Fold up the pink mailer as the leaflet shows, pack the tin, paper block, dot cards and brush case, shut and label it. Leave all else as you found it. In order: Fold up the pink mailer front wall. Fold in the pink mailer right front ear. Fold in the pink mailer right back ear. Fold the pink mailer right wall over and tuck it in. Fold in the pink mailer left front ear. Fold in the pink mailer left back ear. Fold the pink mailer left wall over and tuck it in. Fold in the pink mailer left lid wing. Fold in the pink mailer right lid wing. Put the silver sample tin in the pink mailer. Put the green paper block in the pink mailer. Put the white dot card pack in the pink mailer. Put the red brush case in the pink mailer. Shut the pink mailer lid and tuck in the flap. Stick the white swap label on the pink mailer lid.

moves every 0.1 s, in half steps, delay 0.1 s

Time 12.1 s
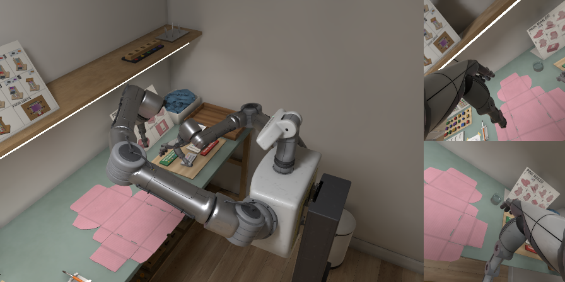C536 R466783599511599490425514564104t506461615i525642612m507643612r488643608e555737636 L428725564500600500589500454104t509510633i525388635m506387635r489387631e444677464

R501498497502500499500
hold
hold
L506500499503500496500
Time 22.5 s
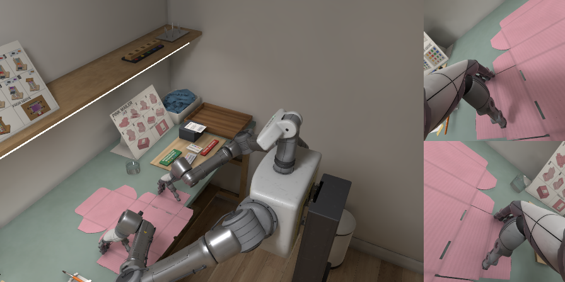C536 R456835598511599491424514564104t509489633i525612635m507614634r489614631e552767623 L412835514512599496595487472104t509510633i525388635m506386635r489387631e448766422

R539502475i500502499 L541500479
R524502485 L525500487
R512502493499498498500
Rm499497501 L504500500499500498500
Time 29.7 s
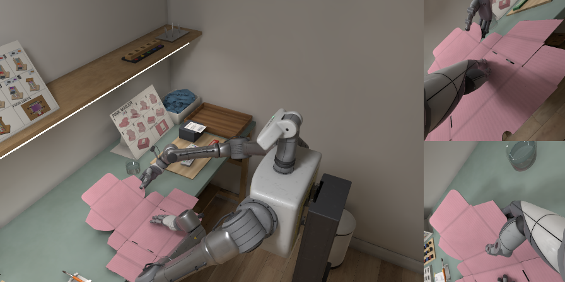C536 R420818595457533416453571552051t513518634i525586635m506584635r489585632e544771616 L464845546493600505573508432041t530396601i529345605m504331606r481343605e461786441

R553446472516486530500 L503514496t500499500
R558450469515486533500i501497500 L503512496t500500501i500502502m500504505r500501500
R562460467516486535500i501497500m500498500 Lt500502502i500500499m500505507
R564472466516484535500r500498499 Lt499503504m501506507r501501501
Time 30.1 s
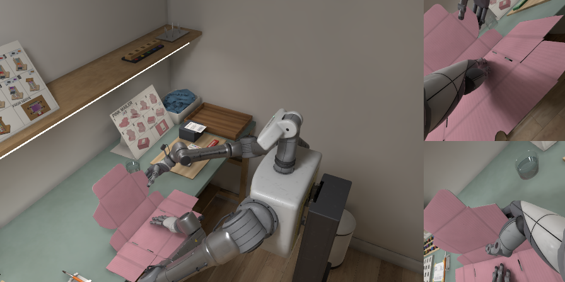C536 R430808590457535417437554556051t513518634i525585635m506586635r489586632e558773621 L463847546492599507573510433038t531392597i529345605m504331606r481343604e462787440

R564482466515484533500i500498500r500497499e568516505
R564490466515486533500i499500500m500497499e566516501 Lt499505506m501505505r500500501
R564496466515486533500r500496500 Lm501507507
R564500466515486533500 Lt498506507i500500501m501507508
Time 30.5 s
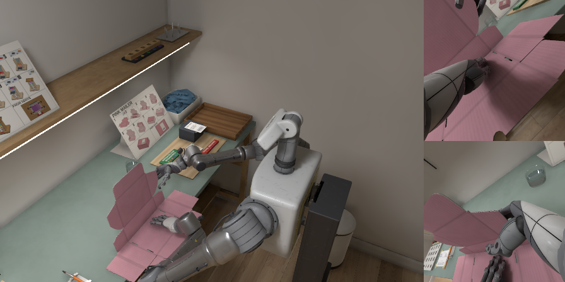C536 R443804584457535417421530554050t513518634i525583635m506584635r489586631e574778622 L463847546493600507573510433037t531392597i529345604m504332607r481343605e462787441

R560506468517486532500r500496500
R558512469517486532500m500499500
R557520470515484533500m500500501r500496499 Lt498506507m501508509
R556530473515486533500m500501500
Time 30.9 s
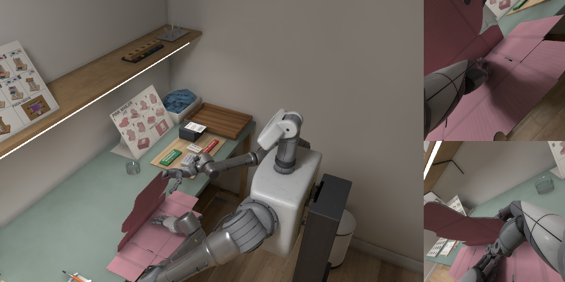C536 R455805578457536417412504548049t513518634i525583635m506583635r488585631e587781620 L463847546493600507573510433038t531393598i529345605m504333608r481343605e462787441

R559540471515486533500m500501500 Lt498507509m501508509
R561548470516486530500
R547542478513488525500r500497500 Lm502508509
R530530484510490519500 Lt498508509
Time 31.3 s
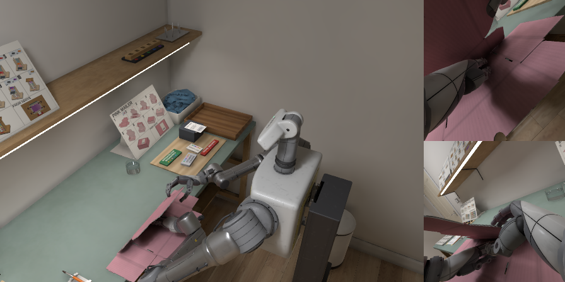C536 R467813573457535417410478538049t513518634i525583635m506584635r489584631e594779622 L463847546492599507573510433038t531393599i529345605m504334609r481343605e462787441

R513514491 Lm502508509
R501500497499500498500 Lt498509509m502508508
R482482505491506482500 Lt498509509m502507507
R464466512485510472500r500498500
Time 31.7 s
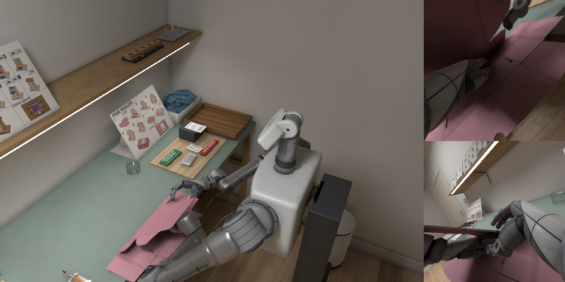C536 R471817572457535417411469533049t513518634i525583635m506584635r489584631e594777623 L463847546492599507573510433038t531394599i529345605m504334610r481343605e462787441

R444452523483512468500 Lt497510512m502508508
R430448530483514468500 Lt498507509
R426460535483514468500r500501501 Lt497512513
R427474534484514465500 Lt498508509m502508508
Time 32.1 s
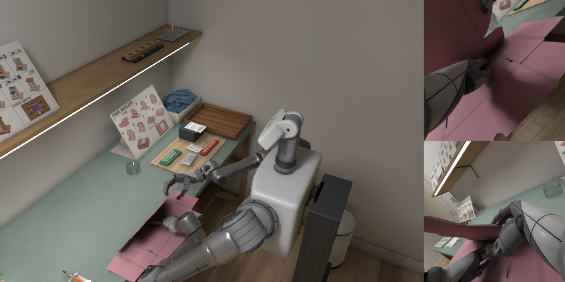C536 R461808576457534416410492543049t513518634i525583635m506584635r489582631e590779622 L463847546492599507573510433039t531395600i529345605m504335610r481343605e462787441

R429484537484514465500r500501500 Lt498507508
R430490544485516467500 Lt498507508
R438502553483516468500
R449510561484514470500r500501500e436456520
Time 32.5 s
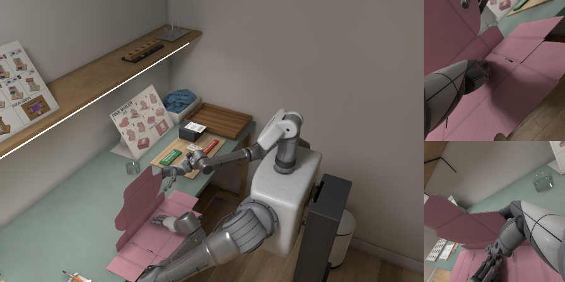C536 R446805584458534416416519550049t513518634i525583635m506584635r489584632e577777622 L463847546492599507573510433039t531395600i529345605m504335610r481343605e462787441

R473508573490510476500e459446529 Lt498505507m503507508
R500502581495508482500e485446531 Lt499505506
R531496590e516452530
R547492586e530460527 Lt499505505
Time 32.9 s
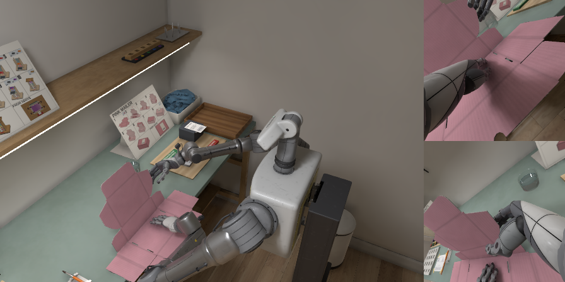C536 R439807598457534416425538554050t513518634i525583635m506584635r489585631e569768628 L463847546492599507573510433038t531394599i529345605m505334610r481343605e462787441

R536492556e525476516 Lt498506507
R515496519
Lt498506508
Lt499504506
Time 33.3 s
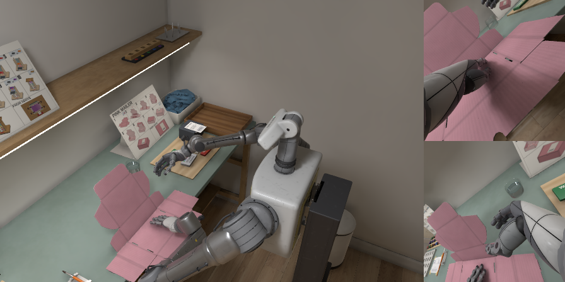C536 R446806611457534416426539554050t513518634i525583635m506584635r489585632e574762631 L463847546492599507573510433039t531395599i529345605m505334609r481343605e462787441

Lt499503504
Lt500501502
R505498497504494503500t499496500i500504500m500504500r500503500 L503508494
R516498496512482510500t499493500i500507500m500507500r500507500 L503502494t500501501m502509509e492490506
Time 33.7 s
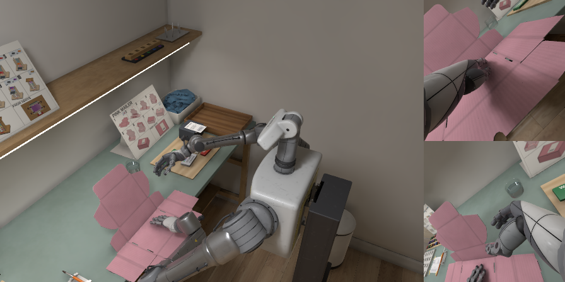C536 R446806611457535417426539554050t513518634i525583635m506584635r489585632e574762631 L463847546492599507573510433038t531394598i529345605m505333609r481343605e462787441

R526496493517474516500t498490500i500510500m500510500r500510500 L503496494t499502502e489488506
R529496491520472517500t499491500i500509500m500509500r500509500 L504492495t499502502e491490505
R528496490520472517500 L506490495e493494504
R525494491520470517500 L506488495e495494503
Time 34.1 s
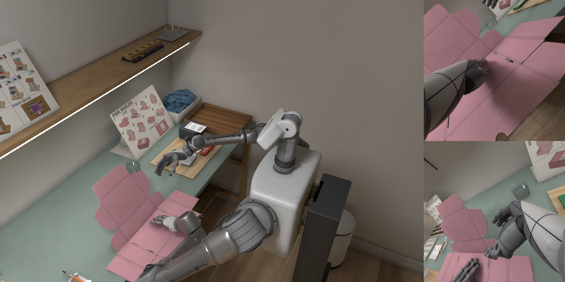C536 R450806610467540415415527546069t512508634i525594636m506594635r489595632e576763631 L464846546493600506573509433038t531395600i529345605m506336612r481343605e461786441

R522496491520470517500 L505490493m500505505e495494503
R521494489520470517500 L503490494e495494503
R521496489520470517500 L504488495m499503502e496496502
R519496490520472517500 L507486496500498500500e497496504
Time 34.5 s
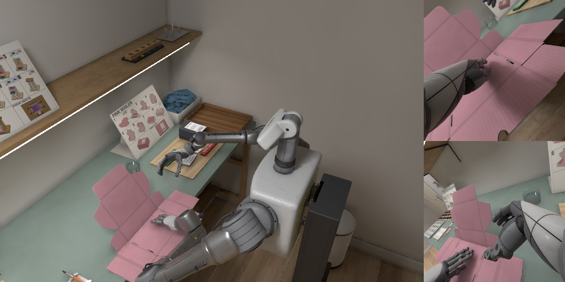C536 R455806609479549415405510529074t511506634i525596635m506596635r489597632e577766630 L464844545494600505573508433036t530395601i529345605m506341617r481343605e460785441

R516496487520472517500 L507488496m499494494
R515496485520470517500 L506490495m499492492
R513496486520470517500 L508490494
R512496485520472517500 L508490494m500497497
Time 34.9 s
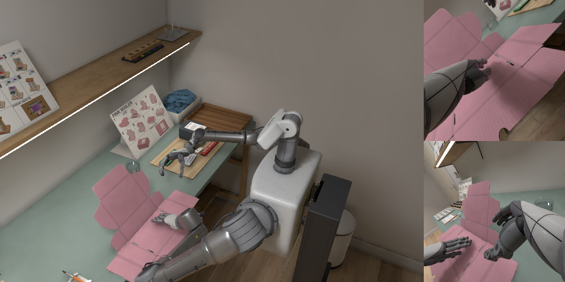C536 R459806607489559420401495509074t511506634i525596635m506596635r489597632e575767629 L466842545494600505574508433038t530396601i529345605m505338613r481343605e460784441

R509496484520472517500 L511492494
R508496485520470517500 L510492493
R505496484520470517500 L510492493
R502494483520472517500 L510492493
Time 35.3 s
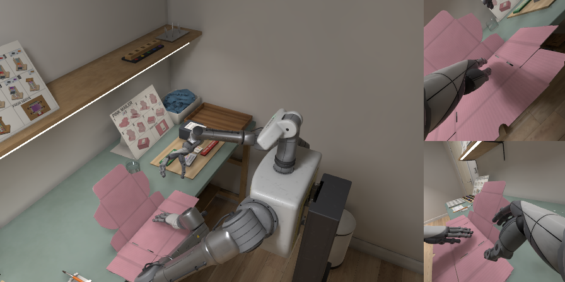C536 R462806604497569427402483487074t511506634i525596635m506596635r489597632e573768628 L467840544494600505574508433039t530396601i529345605m505335610r481343605e460785440

R501496481524474515500 L514494493
R500498478527476513500 L521494489
R497502468528478510500 L533496485
R496506457530478509500 L545496478e512514496
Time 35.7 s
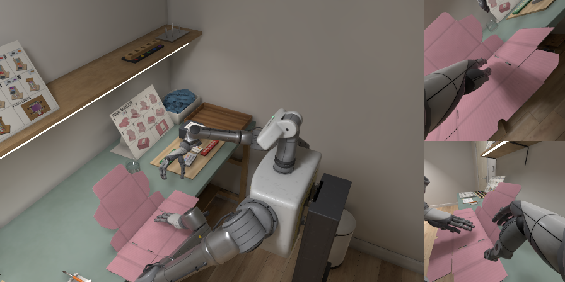C536 R462806602502580440409476466074t511506634i525596635m506596635r489597632e569767628 L470839543494600505574508433039t530396601i529345605m505335610r481343605e461785440

R494512446531478511500e480494501 L558496472e515516494
R492516438531480511500 L565496466e520520492
R492520434531480511500 L571496463e527524490
R492524429532480513500 L572498460e530526489
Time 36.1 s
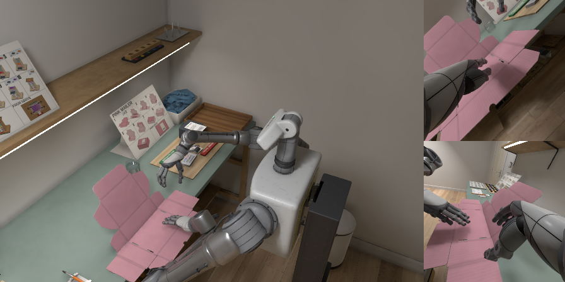C536 R461809593503591459417479448074t511506634i525596635m506596635r489597632e566766628 L481838538494600505574508433039t530396601i529345605m505335610r481343605e464789438

R490526426531482511500 L569498459500500500500e528524485
R486530422530484509500 L564502455501504502500e525520478
R478536415528488506500 L562510447505510504500e520514465
R467544407524494503500 L559520440508516507500e518508448
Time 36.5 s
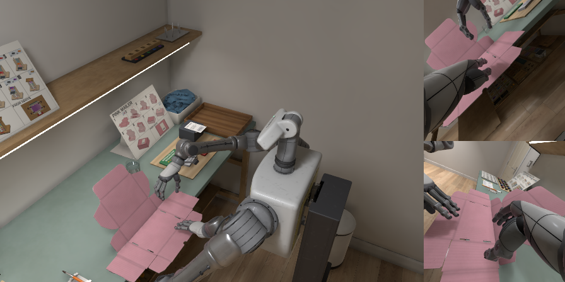C536 R458816579501598479427486433074t511506634i525596635m506596635r489597632e561768625 L495838530493600506573509433039t530396601i529345605m505335610r481343605e470794435

R461550410521496500500 L553532438509518509500e514502441
R462556419521498500500 L543542441509518509500e509498441
R472556442519498501500 L530548457508516507500e507496453
R487552471 L517550480507510505500e507500474
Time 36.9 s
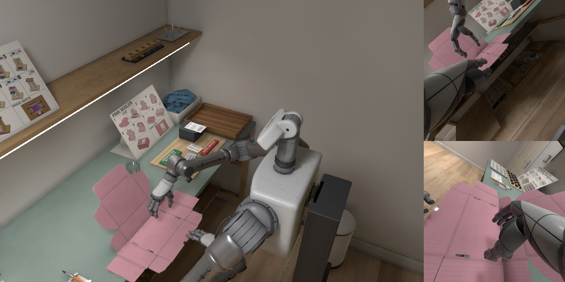C536 R451826562500600495430497429074t511506634i525596635m506596635r489597632e549775616 L506844518488598513564518426039t530396601i529345605m505335610r481343605e474796424

R499548494 L506552503e507504496
R504546503501500502500 L502556517504500503500e510510511
R503534501 L500544518
R502518499 L500522509
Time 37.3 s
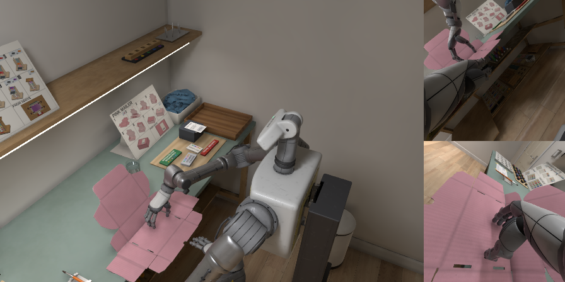C536 R449837559500600500430500429074t511506634i525596635m506596635r489597632e546780610 L508855517485597518560523424039t530396601i529345605m505335610r481343605e476797422

Ri500501500 L499504503502500499500
Rm500501501 L498500501
Ri500502500m500502501
L483494511
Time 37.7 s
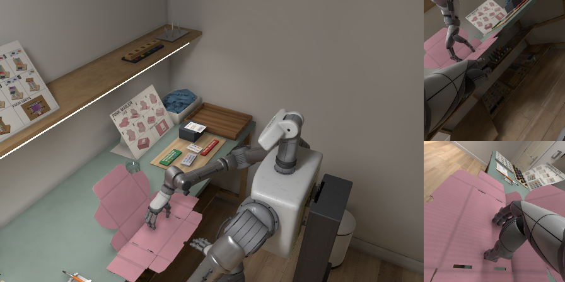C536 R449837558499600500430499428074t511504634i525595635m506595635r489597632e546780610 L508858519485597519560524424039t530396601i529345605m505335610r481343605e477798422

Rt500502500i500503500 L454484529499500498500
Rm500503501 L445460541496500497500e456472528
Ri500504500 L460430544496500497500e454472538
L466412543494500497500m499499499e453468540
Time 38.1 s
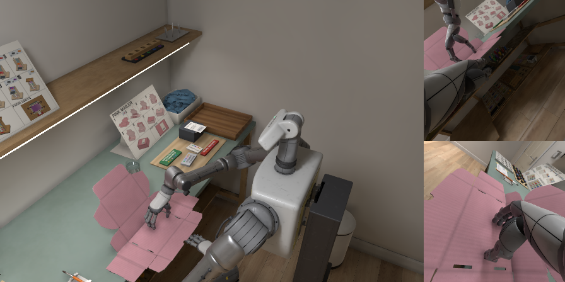C536 R449837558499600500430499428074t511504634i525595635m506595635r489597632e546780610 L501854523486597517561522424039t530396601i529345605m505335611r481345607e473795425

Rt500502501m500503501 L452410537489500492500r500499498e445456538
Rt500503501m500504501 L432422534485502488500e435440534
Ri501502500 L416442533479502486500m499496495e430428535
Ri500499500 L422462528479500486500m498495494r499493492e442434531
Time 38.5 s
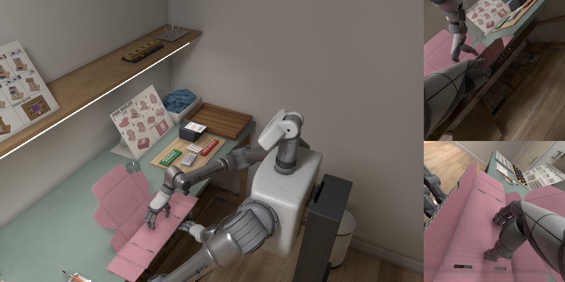C536 R449837559499600501430500428076t511505634i525598635m506596635r489597632e546780610 L492839530493599510561512422037t530396601i529345605m506339616r482350612e462786432

Rt500501500i500499500m501502501 L452478516484498491500m497494493r498493492e463454524
Rt500506500i500496500m500499500 L486490503493498495500r499498498
Rt500511500i500494500m500497500 L509496495500498500500m496496496r500500501
Rt500513500i499493500 L534498482505498504500r500502502
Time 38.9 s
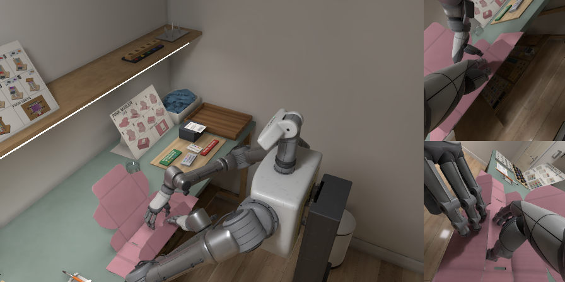C536 R449837559499600501430500428076t511505634i525598635m506596635r489597632e546780610 L482833534500600499561499421039t530396601i529345605m506335610r481342603e454777437

Rt500511500i500494500 L559494467508500507500m497498497r500501502
Rt500508500i500496500m500498500 L564478446508500507500e525530466
Rt500506500i500498500m500499500 L550460424507500505500m498500500e512510451
Rt500504500 L527458431m499499499e502494452
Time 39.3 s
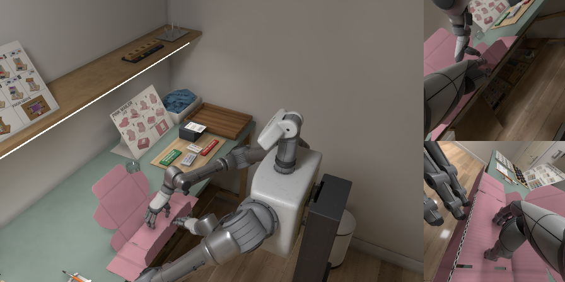C536 R449837559499600501430500428074t511506634i525595635m506596635r489597632e546780610 L491831528496600504561506421041t530396601i529345605m503332607r481343605e458782433

Ri500499500 L512476462m501502503e499494473
Rt500503501m500500501 Lm502503503e497496495
Ri500500501 L500500500m502502503
Rt500502500 Lm501501501
